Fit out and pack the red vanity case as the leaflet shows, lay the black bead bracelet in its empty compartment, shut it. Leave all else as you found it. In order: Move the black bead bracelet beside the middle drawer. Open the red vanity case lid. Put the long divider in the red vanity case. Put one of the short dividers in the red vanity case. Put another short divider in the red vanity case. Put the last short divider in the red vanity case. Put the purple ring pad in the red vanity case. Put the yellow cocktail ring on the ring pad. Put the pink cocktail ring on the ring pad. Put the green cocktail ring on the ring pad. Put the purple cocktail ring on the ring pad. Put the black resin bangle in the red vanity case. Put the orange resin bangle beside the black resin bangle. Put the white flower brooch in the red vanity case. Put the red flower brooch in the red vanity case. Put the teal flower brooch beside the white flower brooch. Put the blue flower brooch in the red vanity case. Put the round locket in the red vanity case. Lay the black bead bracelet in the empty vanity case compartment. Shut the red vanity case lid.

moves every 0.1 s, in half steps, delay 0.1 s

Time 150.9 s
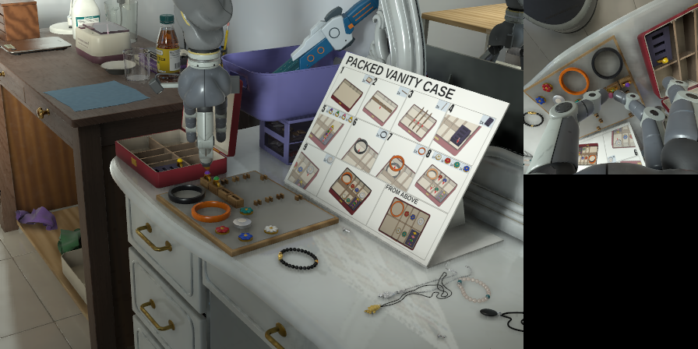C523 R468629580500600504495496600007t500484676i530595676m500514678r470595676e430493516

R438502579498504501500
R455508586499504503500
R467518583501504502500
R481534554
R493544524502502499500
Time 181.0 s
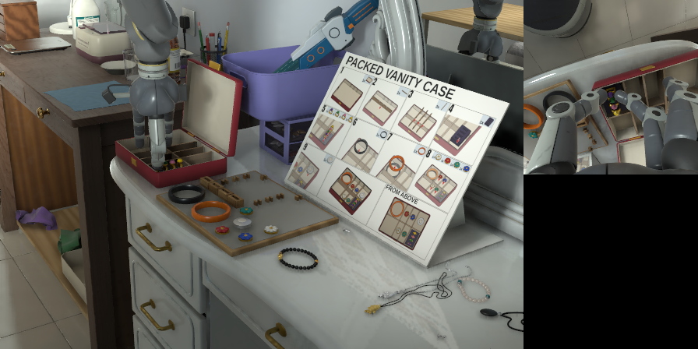C523 R446640599499600503480496598012t500482674i530596676m500517677r470595676e428501530

Rt500496502
R501488497t500496502
R501466497t500495502
R500448500t500500501i500509495m500501500r500510495
R500442500t500501500i500517490m500502501r500517491
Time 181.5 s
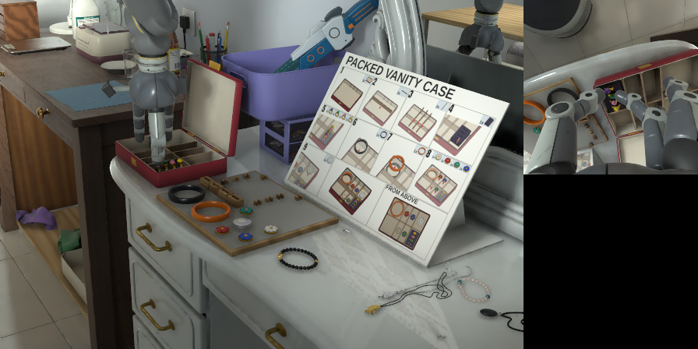C523 R446635599499600504480496598016t500478676i530596676m500517677r470595676e427499529

R498460501i500518489r500517490
R498484501i500516489r500516489
Ri500513490r500512491
Ri500510492r500511491
hold
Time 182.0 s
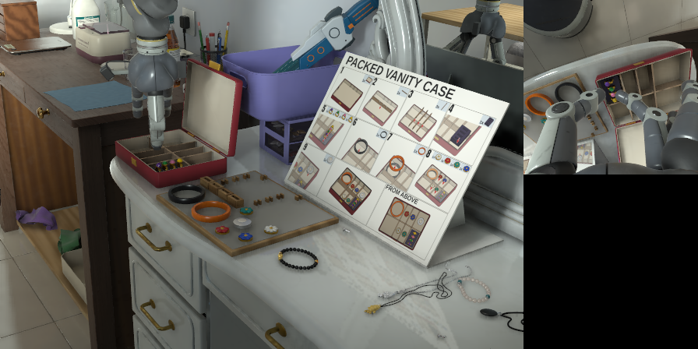C523 R446628599499600504480496598016t500479676i530620661m500519678r470619662e424495525

Ri500503497
Rr500502498
Ri500501499
hold
hold
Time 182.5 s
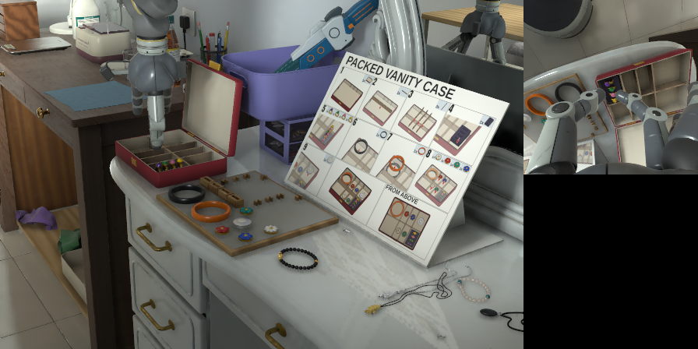C523 R446628599499600503480496598016t500479676i530624657m500519678r470624657e424495525

hold
hold
hold
hold
hold
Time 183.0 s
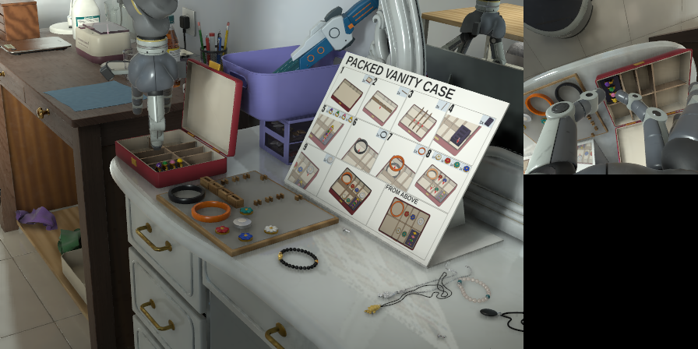C523 R446628599499600503480496598016t500479676i530624657m500519678r470624657e424495525

hold
hold
hold
hold
hold
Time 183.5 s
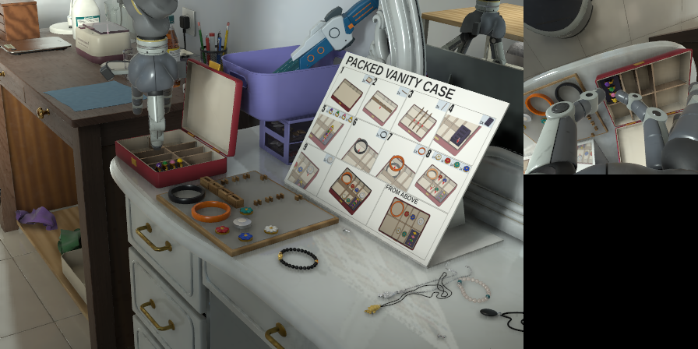C523 R446628599499600503480496598016t500479676i530624657m500519678r470624657e424495525

hold
hold
hold
hold
hold
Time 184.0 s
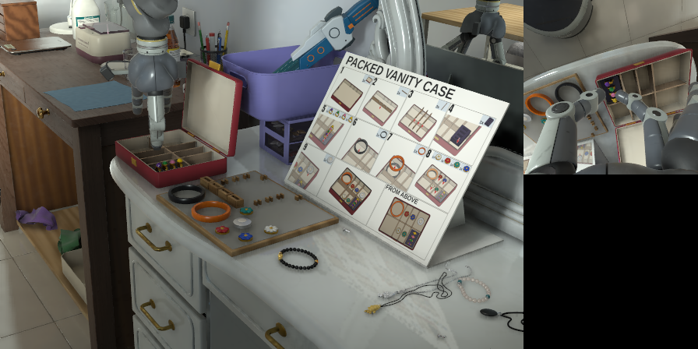C523 R446628599499600503480496598016t500479676i530624657m500519678r470624657e424495525

hold
hold
hold
hold
hold
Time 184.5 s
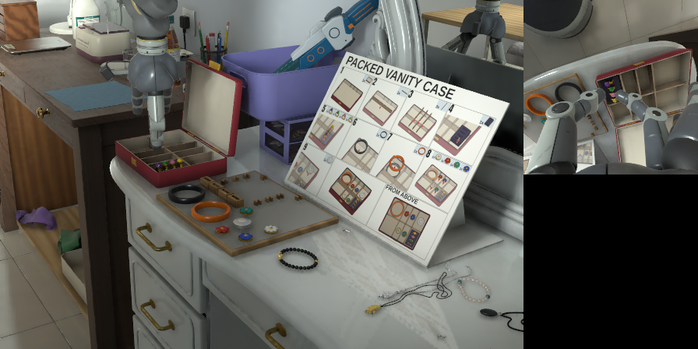C523 R446628599499600503480496598016t500479676i530624657m500519678r470624657e424495525

hold
hold
hold
hold
hold
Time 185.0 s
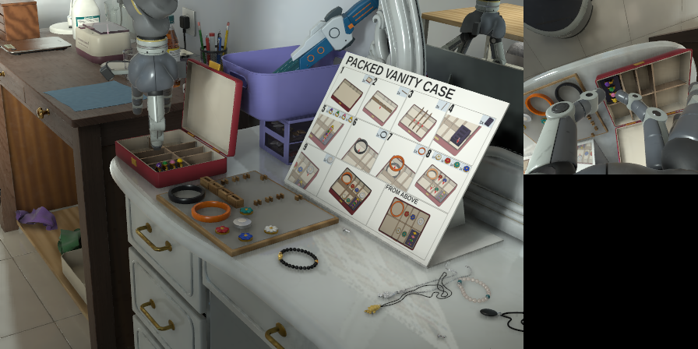C523 R446628599499600503480496598016t500479676i530624657m500519678r470624657e424495525

hold
hold
hold
hold
hold
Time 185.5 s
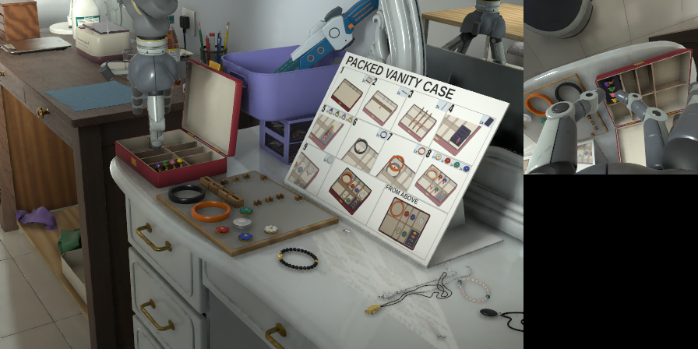C523 R446628599499600503480496598016t500479676i530624657m500519678r470624657e424495525

hold
hold
hold
hold
hold
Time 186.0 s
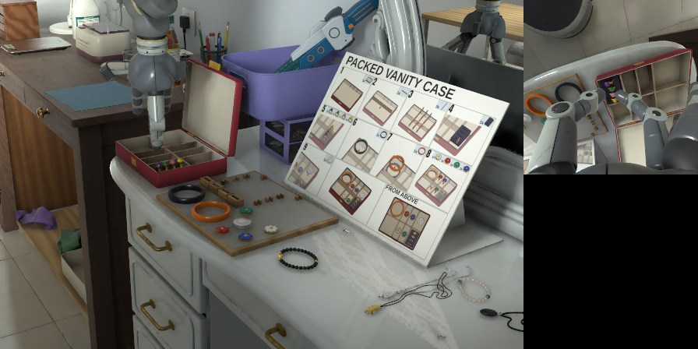C523 R446628599499600503480496598016t500479676i530624657m500519678r470624657e424495525

R508526497
R514552495
R512554499
R506540501
R499522503
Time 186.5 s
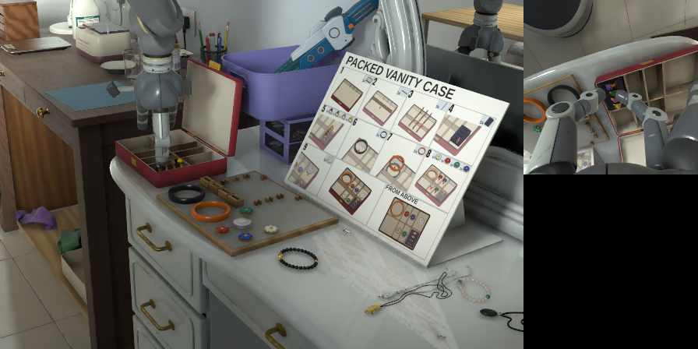C523 R449638599499600503480497598016t500479676i530624657m500519678r470624657e428499528

R496508505
R496502508
R495502506
hold
hold
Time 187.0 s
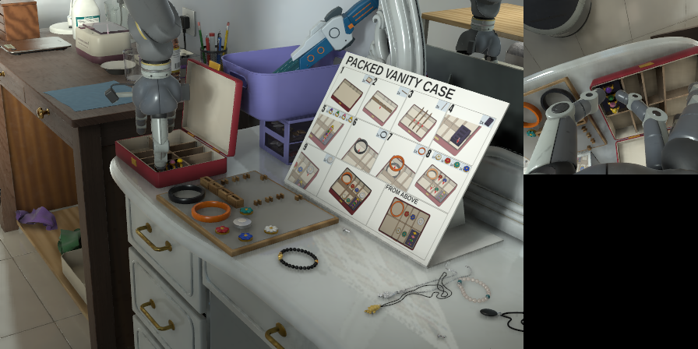C523 R447640601499600503480497598016t500479676i530624657m500519678r470624657e428501531

hold
hold
R499478498
R498458494
R494446492
